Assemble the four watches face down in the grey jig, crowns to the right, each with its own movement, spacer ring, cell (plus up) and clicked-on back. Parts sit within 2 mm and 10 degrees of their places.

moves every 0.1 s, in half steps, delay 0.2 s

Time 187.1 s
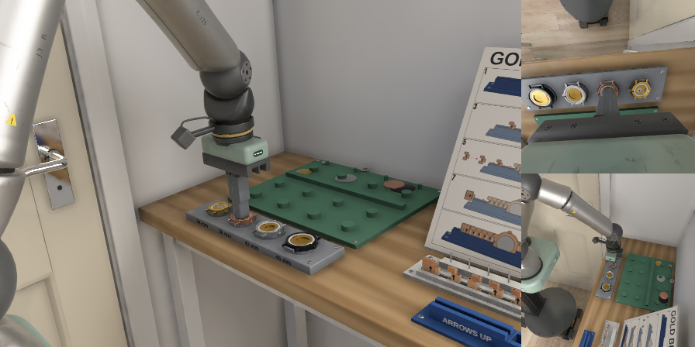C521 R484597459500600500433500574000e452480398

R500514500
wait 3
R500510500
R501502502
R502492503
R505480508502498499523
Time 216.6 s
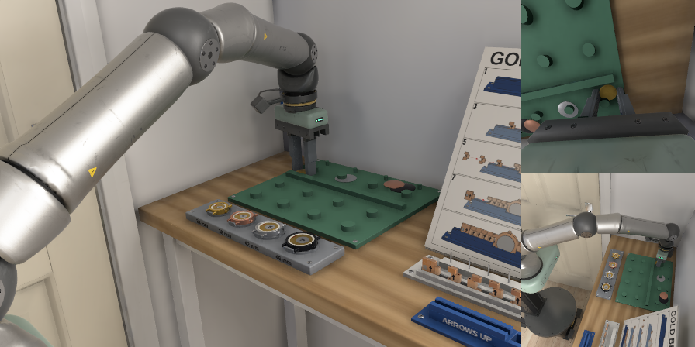C521 R513601513500600500444500583032e472525434

R486466485
R475466473500498500500
R459468455500496500500e487424454
R446472442500496500500
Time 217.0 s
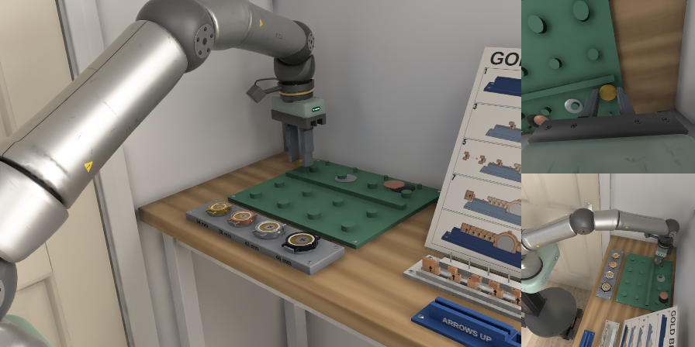C521 R511595511500600500443500582032e471520432

R437478431500494500500
R430486428500494500500
R431492426500494500500
R431498426498494501500
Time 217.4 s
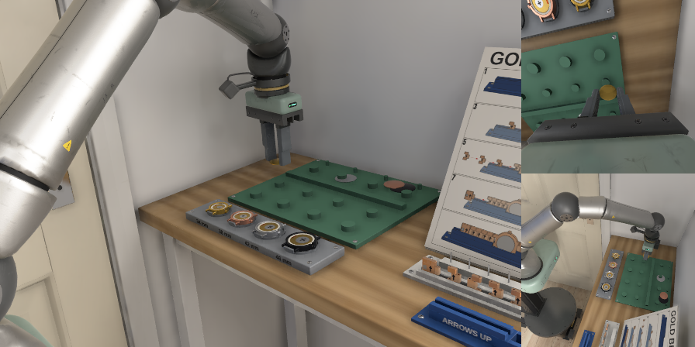C521 R499589498501600501440500580032e466502421

R431506426498494501500
R435510428498494501500
R444514439498494501500
R454520451
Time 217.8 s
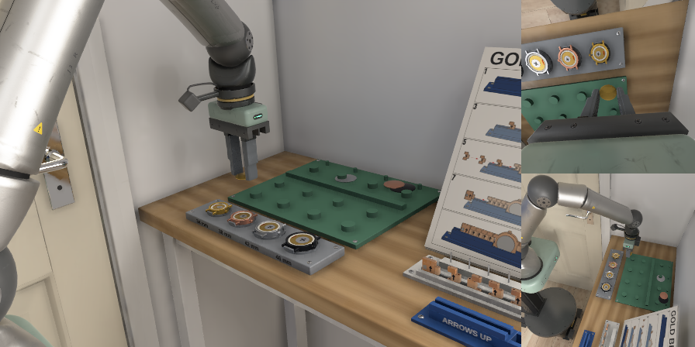C521 R484590481501600501437500577032e457488408

R468522466499496503500
R480520480
R492514491500498500500
R496510498
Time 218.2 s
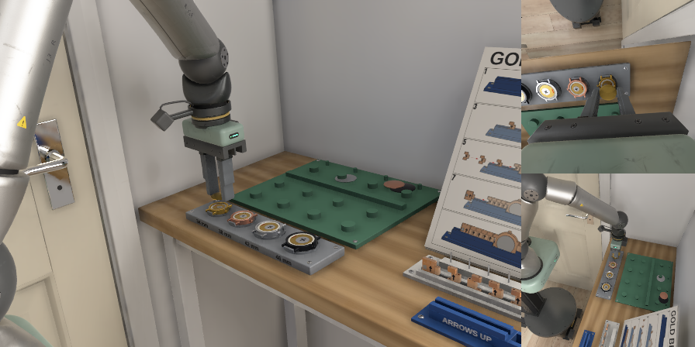C521 R475594472500600501434499575032e452482402

R499506498500498500500
hold
hold
hold
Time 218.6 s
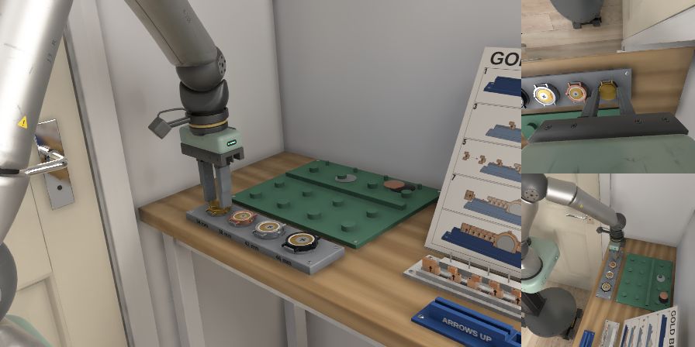C521 R474596471500600501433500574032e452482402

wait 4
R500502500
R500504500
R500504500
R500504500
R500504500
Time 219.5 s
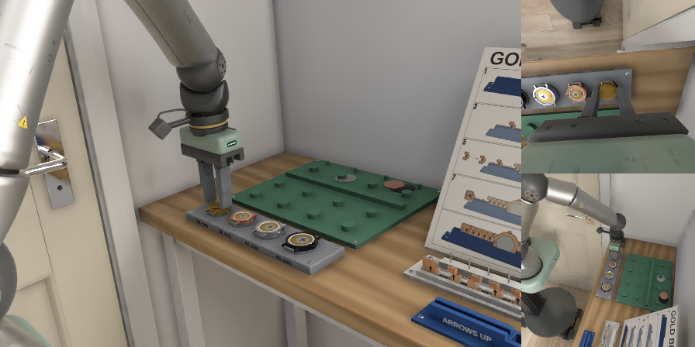C521 R474596471500600500433500574032e452482402

R500504500
hold
hold
R500502500500500500507
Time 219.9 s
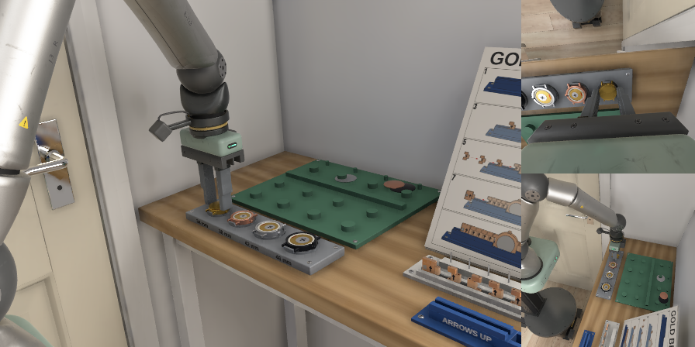C521 R474597471500600500433500574032e452482402

hold
R500500500
hold
hold
hold
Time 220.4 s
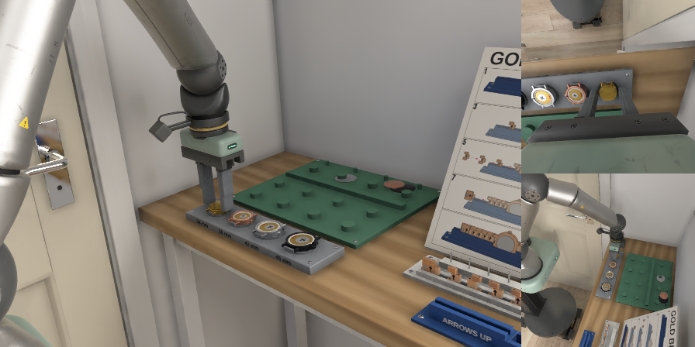C521 R474597471500600500433500574039e452483403

R501496502
R500492500500500500474
R500494500
hold
hold
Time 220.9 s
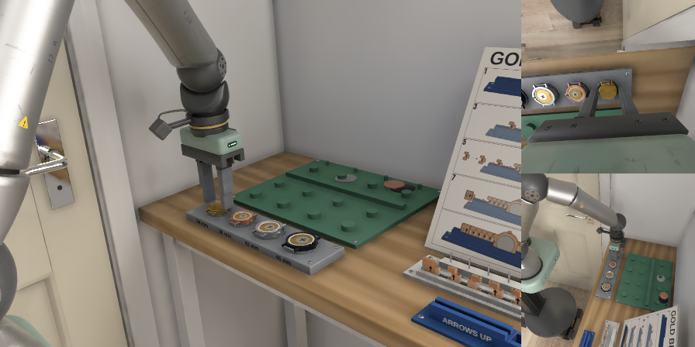C521 R474596471500600501433500574033e452482402

hold
R500502500
R500504500
R500510500
R500514500
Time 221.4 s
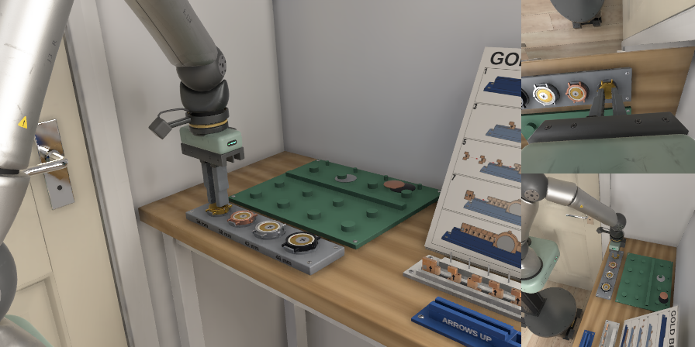C521 R474596471500600500433500574013e452482402

R500520500
R499526498
R499532498
R499536498
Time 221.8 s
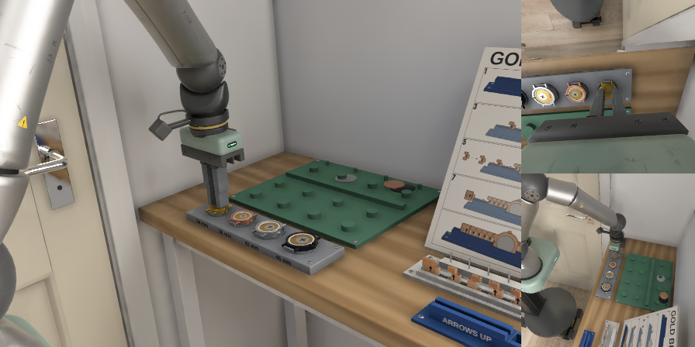C521 R474596471500600501433499574013e452482403

R500538500
R500542500
hold
R499540498
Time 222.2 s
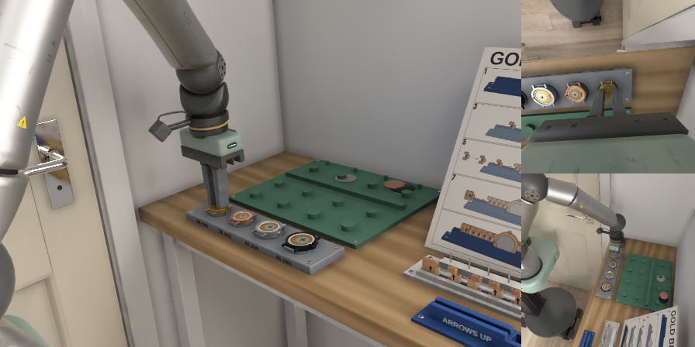C521 R474597471500600501433499574013e452483403

R499532498
R499524498
R499514498498500501500
R499506498
R499504498
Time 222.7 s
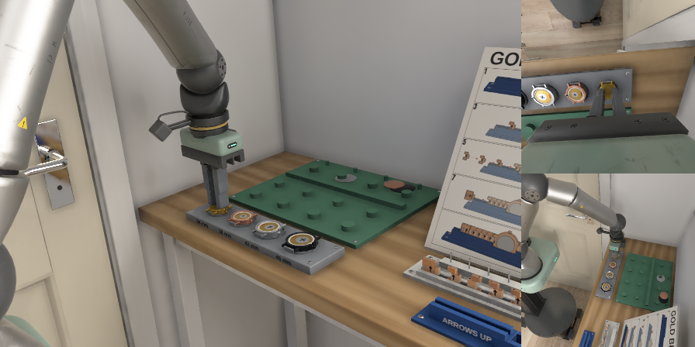C521 R474597471500600501433500574013e452483403

hold
hold
R500500500
R502494499500500500528
R511484502499502498500
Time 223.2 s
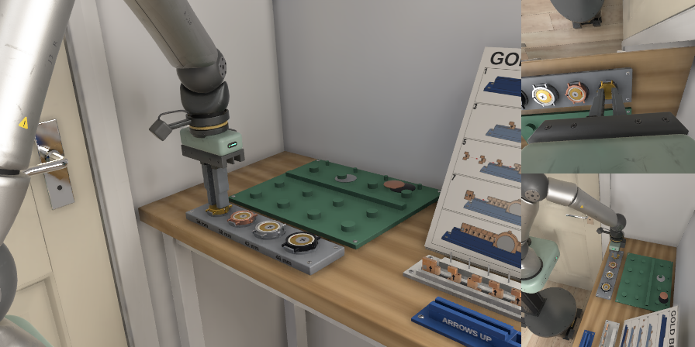C521 R474597471500600500433500574013e452483403

R523476506499504498500
R545476511501508497500
R567480512501512494500
R586484516502514492500
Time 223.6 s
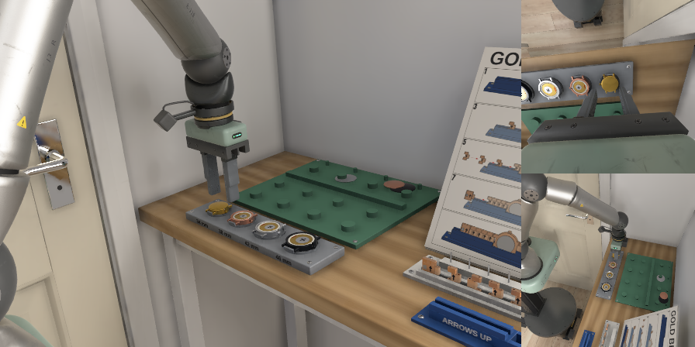C521 R478593472501600500435501576041e452482402

R598488520501518490500
R605492523502520489500e538526518
R604496521504522488500
R606498520504522488500
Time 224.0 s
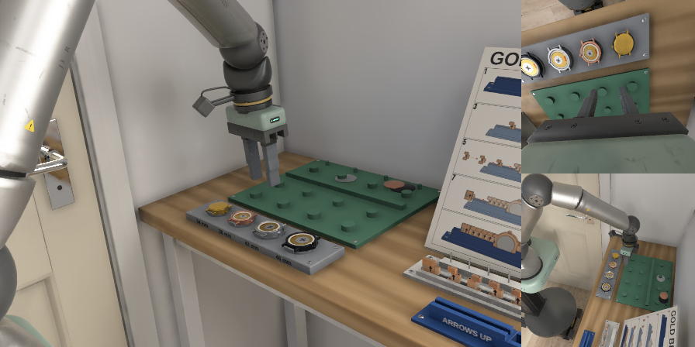C521 R498589476507600500445504583041e457485404

R604502521504522488500
R606506520507524488500
R604508521507524488500
R604512521507522488500
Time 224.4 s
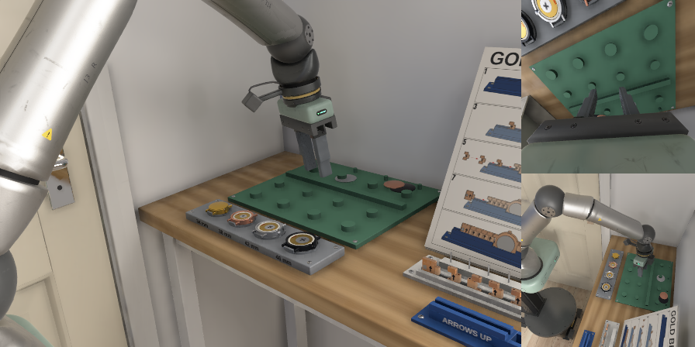C521 R521589480516599501460505592041e465493410

R600516522507520488500
R587520517507520488500
R571524514505518490500
R548524512505514492500
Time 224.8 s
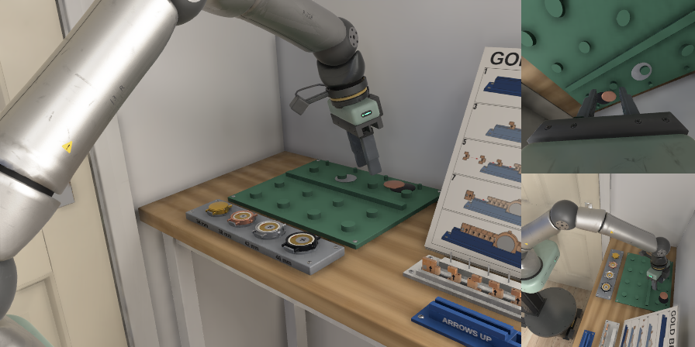C521 R543592484524597503476503597041e473504416

R530522507505512492500
R514514503504508495500
R506510501502504496500
hold
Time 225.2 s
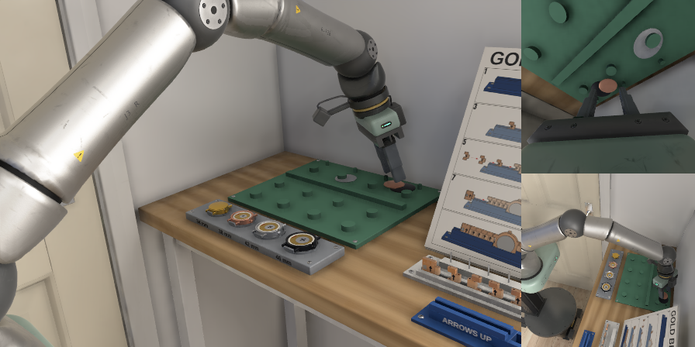C521 R553597486530595503487501599041e478512421

R498504501500502500500
hold
hold
hold
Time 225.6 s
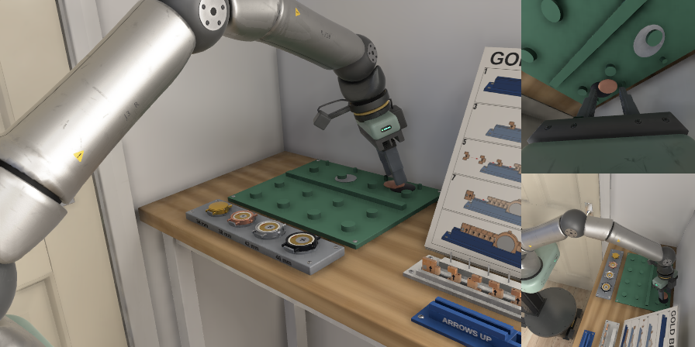C521 R553598486531595503489500599041e478513421

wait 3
R503504501
R503506501502498499500
R503508501
R502506499
R503508501
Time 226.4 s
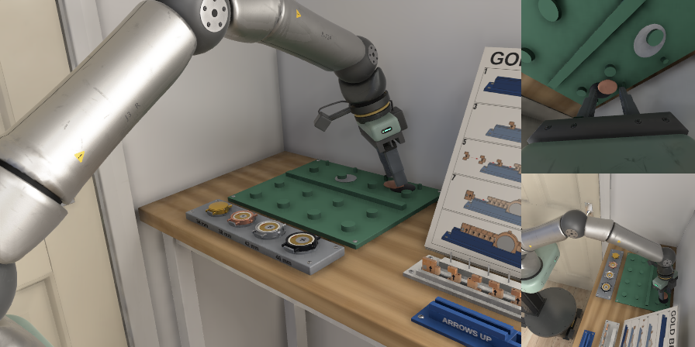C521 R554599487531595504489500599041e478513421

hold
R500502500
R500502500500500500492
hold
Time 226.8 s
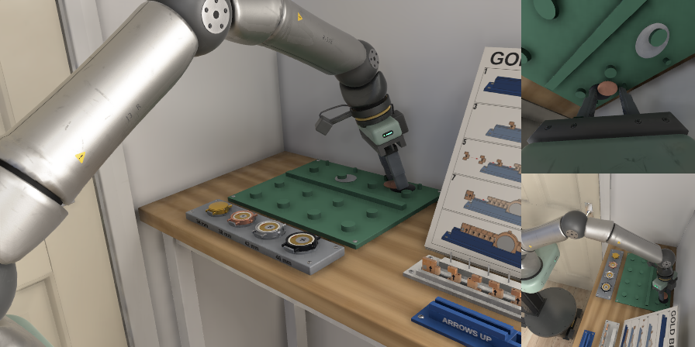C521 R554600487531595504488500599041e478513422

hold
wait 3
R500496500
R500490500
R497480499
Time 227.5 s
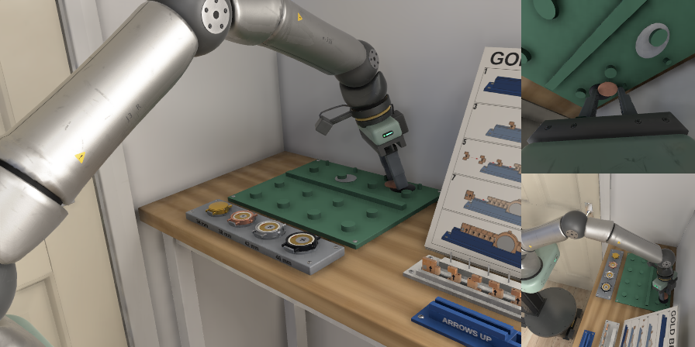C521 R554600487531595504488500599035e478514422

R491472497500498500500
R475470490500494500500
R456470483498490501500
R433470474498488501500
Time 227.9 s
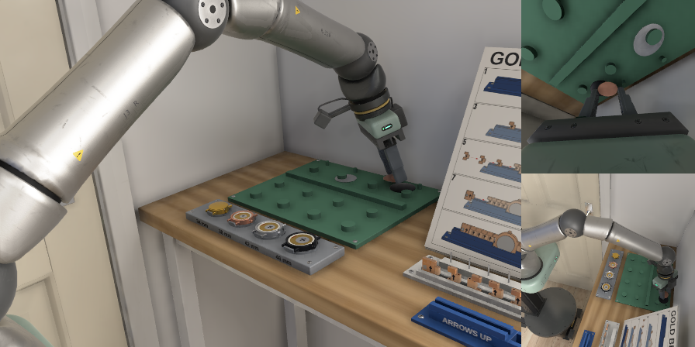C521 R553596486531595504488500599035e477511421

R417476468501484502500
R410482463501480502500
R407488462498480501500
R403492465498478501500e454446451
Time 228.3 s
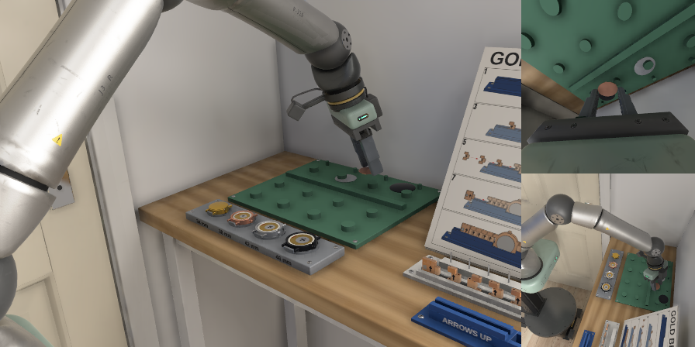C521 R539590481530595507478500598035e468497413

R402496463499476503500
R406500461499476503500
R403502465500476500500
R405506464500476500500
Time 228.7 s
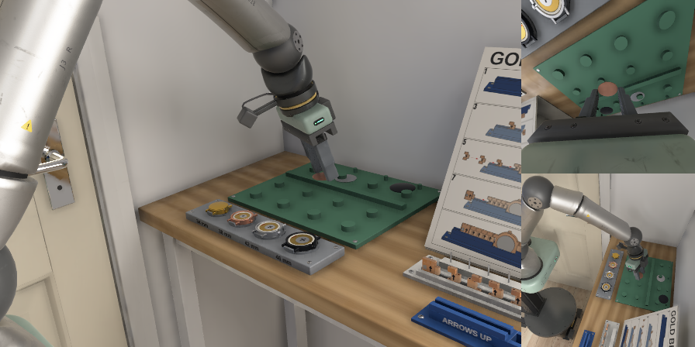C521 R518588473528595512462500592035e458485403

R410510463500476500500
R421516470500478500500
R435518477500480500500
R454520484500484500500
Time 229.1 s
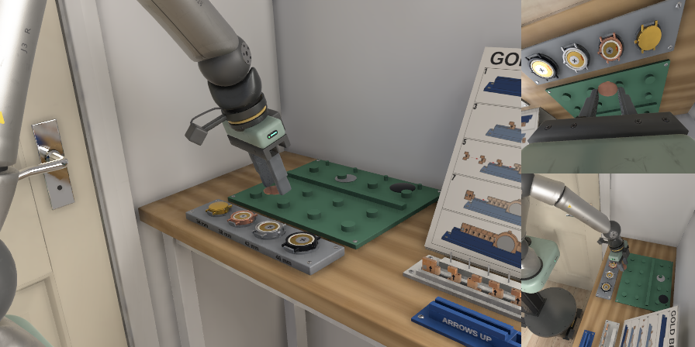C521 R497589465526595517445500584035e447477393

R472518490500488500500
R487516494498490501500
R496510498498494501500
R500506500500498500500
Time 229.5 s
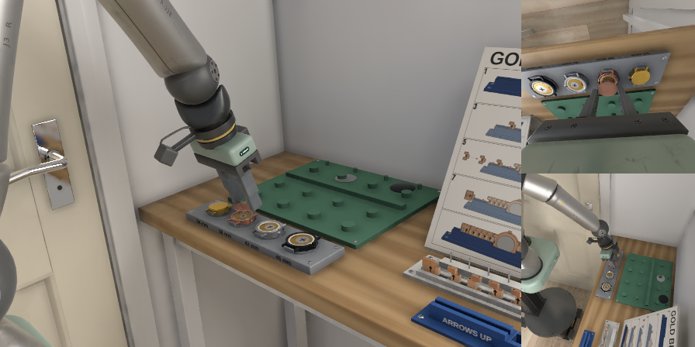C521 R486593461524595521435500576035e443475390

hold
hold
R500500500
hold
